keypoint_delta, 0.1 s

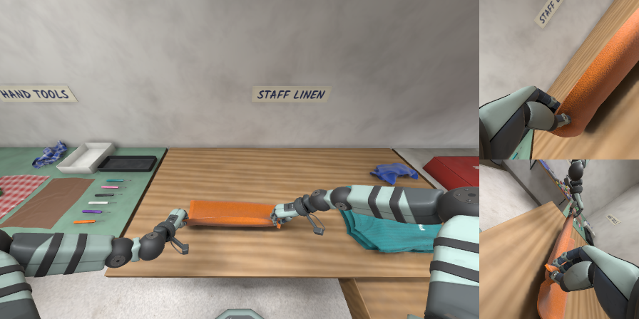R 156 627 315, -10 99 2, -98 -10 16, 0, tips 16 39 102, 22 48 105, 4 48 105, -10 44 102. L -219 627 319, 3 95 31, -12 31 -94, 0, tips 13 -32 105, 18 -45 106, 3 -43 106, -11 -38 103. Base. Head 0 42. Camera 1536, 0 67 74, 100 0 0

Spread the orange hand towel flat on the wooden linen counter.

R499514487504501498504502498t501519490i495485493m499493496r500500500 L500515487500501498500501498t503467483i498521490m501510495r500500500 B500500500
